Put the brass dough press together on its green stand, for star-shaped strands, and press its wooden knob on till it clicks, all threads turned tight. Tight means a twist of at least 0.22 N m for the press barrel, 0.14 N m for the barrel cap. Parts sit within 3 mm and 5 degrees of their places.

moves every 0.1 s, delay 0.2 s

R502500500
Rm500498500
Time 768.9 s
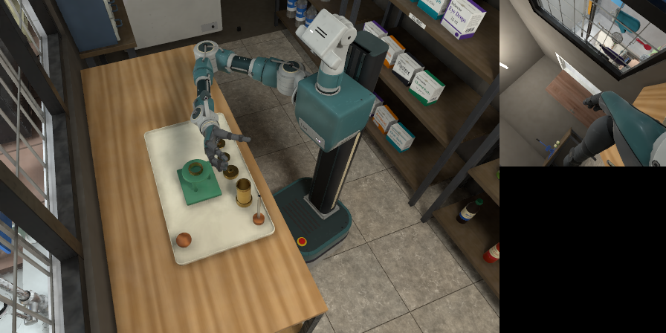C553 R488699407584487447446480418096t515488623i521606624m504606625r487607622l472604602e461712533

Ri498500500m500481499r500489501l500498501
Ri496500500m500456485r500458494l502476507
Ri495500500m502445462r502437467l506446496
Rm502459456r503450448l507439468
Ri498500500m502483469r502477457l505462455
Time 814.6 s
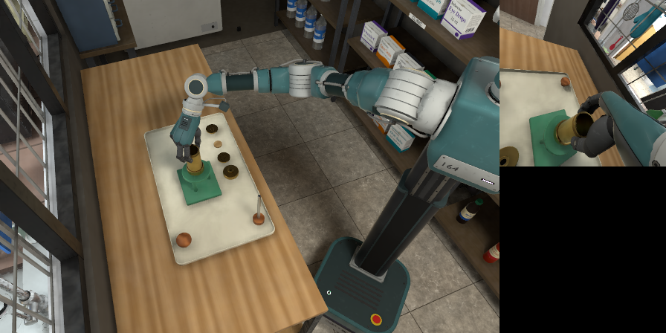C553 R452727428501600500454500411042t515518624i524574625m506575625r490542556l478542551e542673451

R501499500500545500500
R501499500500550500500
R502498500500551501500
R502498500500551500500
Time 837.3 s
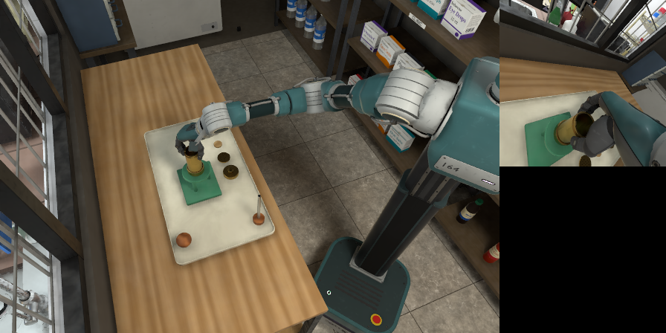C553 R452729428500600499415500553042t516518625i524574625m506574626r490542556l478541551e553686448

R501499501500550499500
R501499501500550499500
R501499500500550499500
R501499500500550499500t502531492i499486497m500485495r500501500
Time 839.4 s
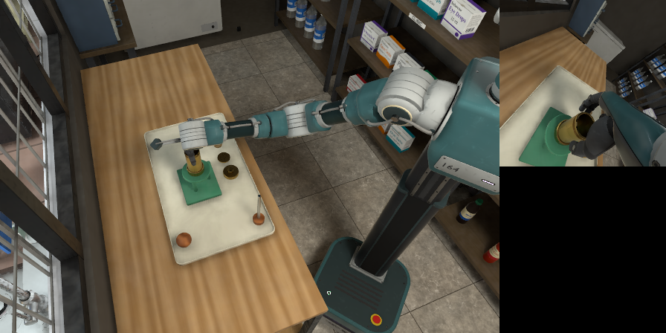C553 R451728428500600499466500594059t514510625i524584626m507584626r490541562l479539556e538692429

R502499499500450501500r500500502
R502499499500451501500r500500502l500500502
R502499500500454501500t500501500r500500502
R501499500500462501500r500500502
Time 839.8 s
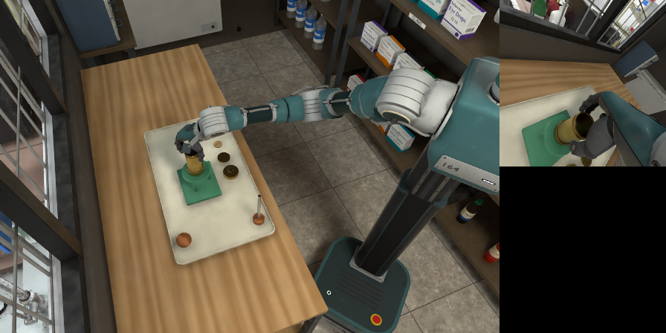C553 R452728428500600500413500550058t515510625i523583626m507584626r490541564l478539558e551690442

R500499500499473501500t500504500i500496500m500495500l501500501
R500499499499486501500t500509500i500491500m500490500
Rt500511500i500488500m500487499
R501500498500499500500t500510500i500495500m500494499
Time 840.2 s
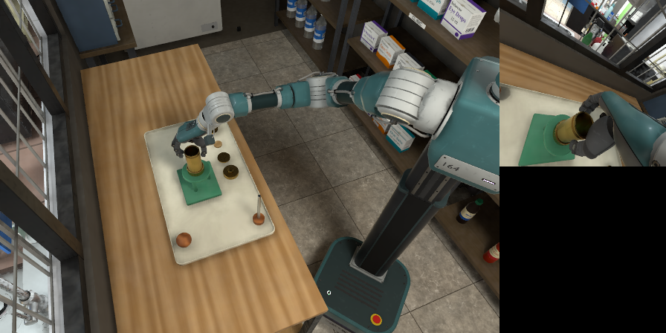C553 R452728428500600500400500507056t515511625i523582626m507583626r490540566l478539559e556684451

Rt501500499m500498499
R501500499t501512498i500494499m500493498r500500499l500500499
Rt502523495i499488497m499488496r500500497l500500497
Rt502529493i499485497m499485496
R501499499500504500500r500500497l501500497
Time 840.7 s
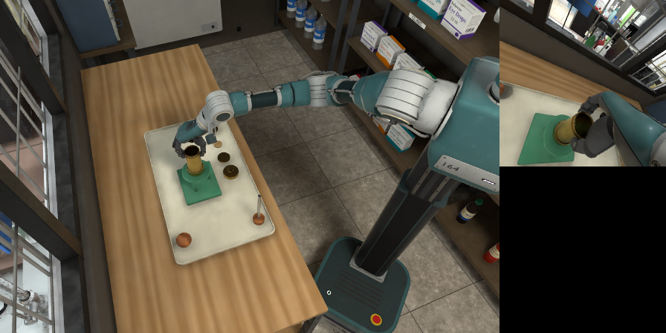C553 R452728428500600500400500502044t515516624i524575626m506575626r490541566l479539560e556683452

R501499499500514500500t503530493i498485497m500485496r500500497l501501498
R501499499500526500500m500485495l501501498
R500500499500538500500r500500497l500500498
R500500499500546499500
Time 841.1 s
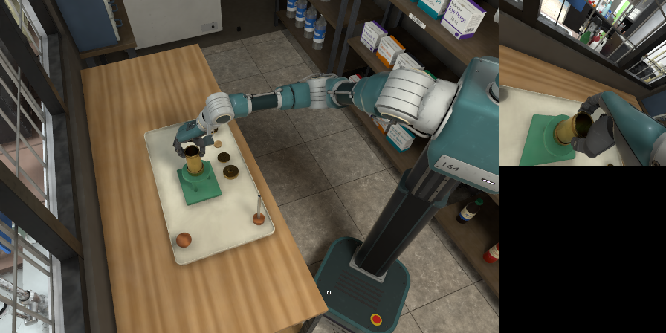C553 R452728428500600499401500514042t514517624i524573626m506574626r490540561l479540556e556685450

R500500500499549499500t503529492r500501497l500500498
R500500500500549499500
R500500500500542500500
R500499500500533499500r500501498l500501498
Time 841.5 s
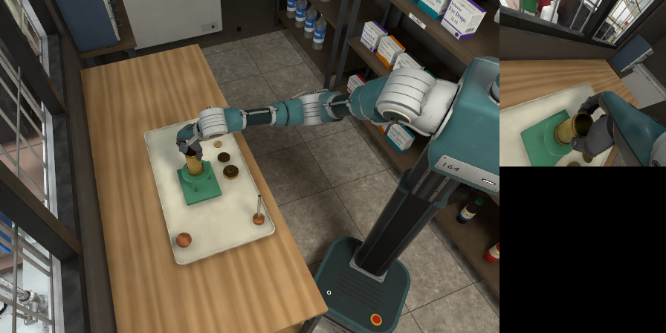C553 R452728428499600498428501569042t514517624i524573626m506574625r490541558l479540553e550692440

R501499500500519499500
hold
Rt506530492r499501499l500501499
R501499499500500500500
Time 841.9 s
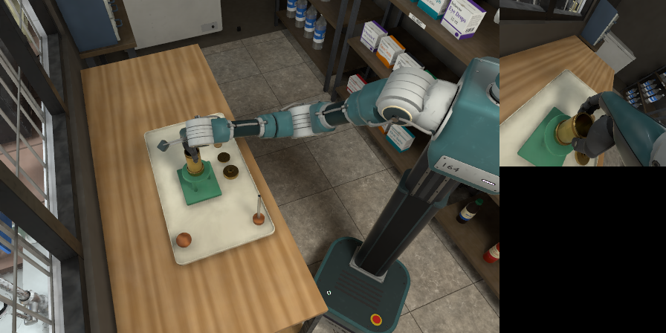C553 R451728428499600499460500592042t513517624i524573626m506574625r490542556l478541551e542695430

hold
hold
R501499500500507500500
R501499500500513500500
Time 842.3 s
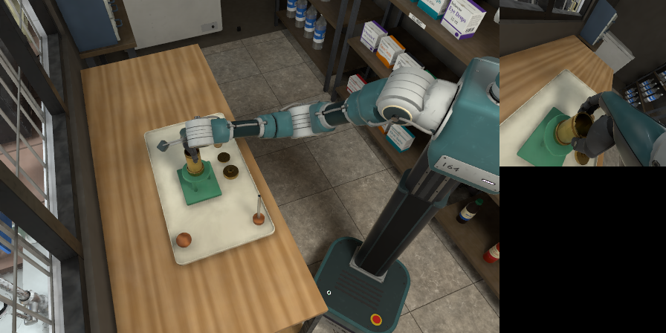C553 R452728428499600500460500592042t514517624i524573626m506574625r490543556l478542551e541695429

R501500500500517500500
R501500500499517500500e485496488
R501500500499518499500
R501500500500518499500
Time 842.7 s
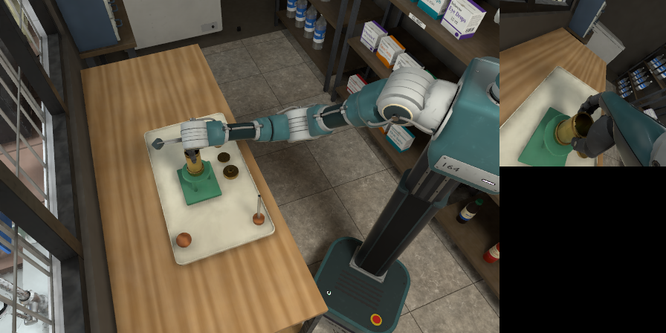C553 R452728428499600500476500597042t514517624i524573626m506574625r490543556l478542551e539695426

R501500500500518500500
R502500500500518500500
R502500500499518500500t508530492
R502500500499517499500
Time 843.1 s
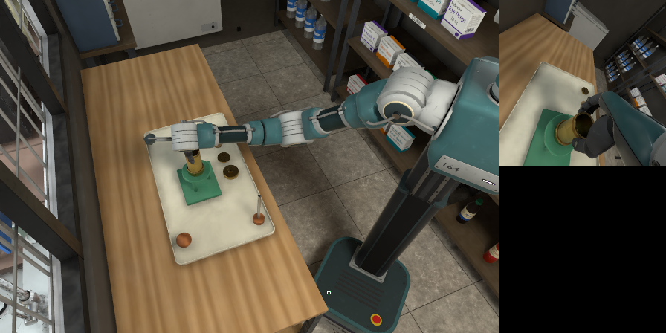C553 R451728428499600500501500600041t512517624i524573626m506574625r490543556l478542551e534694421

R502500500499517499500
R502500500500517500500t511530492
R502499500500514500500e489496483
R502499500500510500500t514530492i497486496e491500478
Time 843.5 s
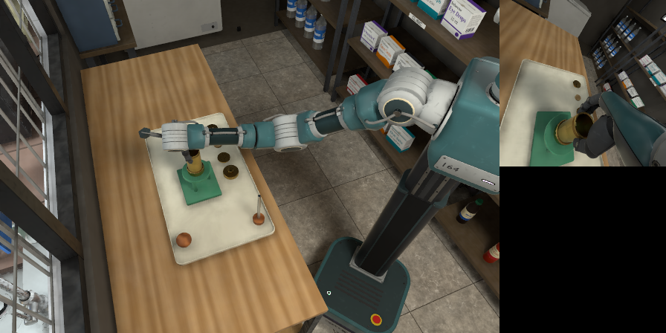C553 R451728429500600499523501597041t509518624i525572625m507575625r490543556l478542551e529692416

R503500500499508500500e493502475
R502499500500499500500t516530492m499484495e498497502
hold
Rt517529492i496485496m499483495
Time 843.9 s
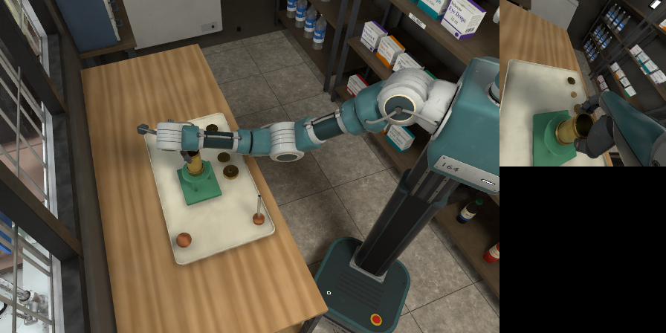C553 R451728429499600499535501594041t508518624i525572625m507575625r490543556l478542551e526692408

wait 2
Rt513525495i497488498m499487497
Rt506509499i499495499m500495499
Rt500499500i500501500m500501500
Rt500499500i500501500
Rt501499500i500502500m500502500
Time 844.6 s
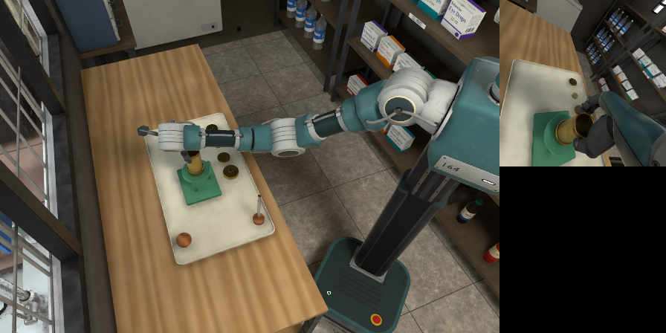C553 R451728429500600500530500595042t510517624i524573625m506575626r490543556l478542551e527692412

Rt501499500i500502500m500502500
Rt501495500i500505500m500505500r500500501l500500501
Rt503493500i499509500m500507500r500500503l500498504
Rt504495500i499507500m500505500r500499504l501497504
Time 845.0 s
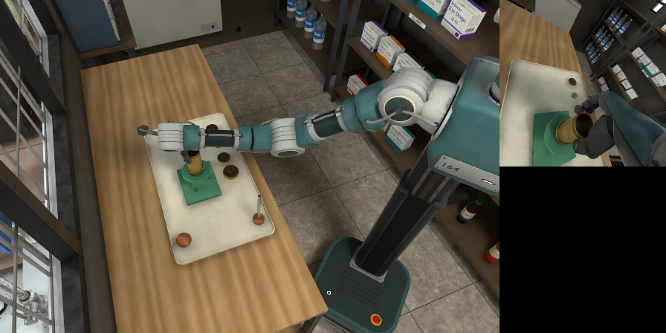C553 R451728429500600500531500595047t510515624i525575625m507577626r490543556l478542551e527692411

Rt504499500r500498507l501499504
Rr500499504l501500502
R502496500r500501503l500500502e498500495
R502491500r500500502l500500502e497502488
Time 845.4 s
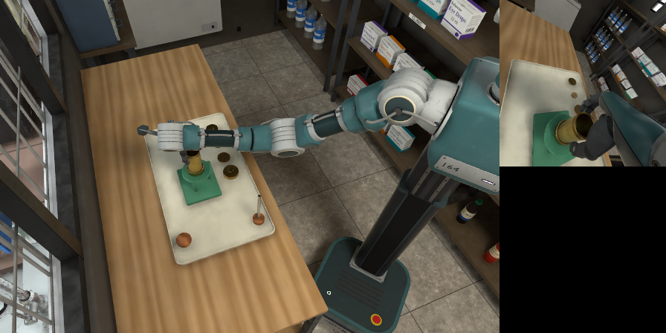C553 R451728429500600500532500595060t514509624i524583625m507583626r490541560l478539555e527692411

R502482500r500500502e495504473
R502475500l501500502e493502465
R502475500r500500501e492499468
R502480500r500499501e492497478
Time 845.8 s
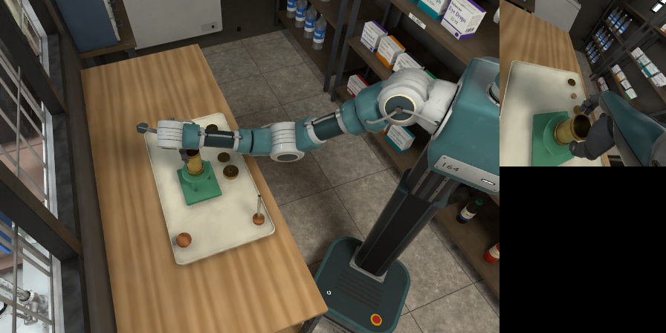C553 R451726429500600500531500595059t515510624i524583625m507584626r490541564l478540557e526693406

R502489501l500500501e495497489
Rr500499501
R502499501
hold
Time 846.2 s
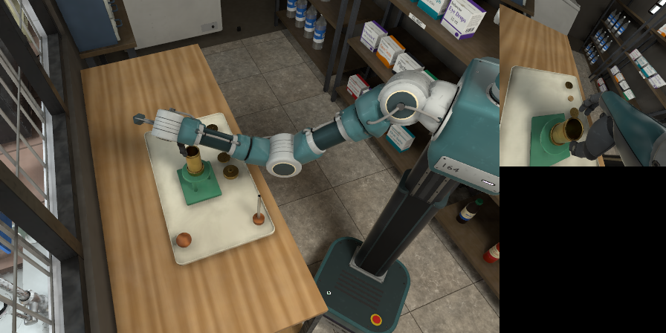C553 R451717428499600500531501595059t515510624i524583625m507584626r490541565l479539559e524693397

hold
Ri499501500m500499500
Rt500496501i498506501m499491498
Rt500488501i495514501m498473483
Rt500482500i494515500m499465464
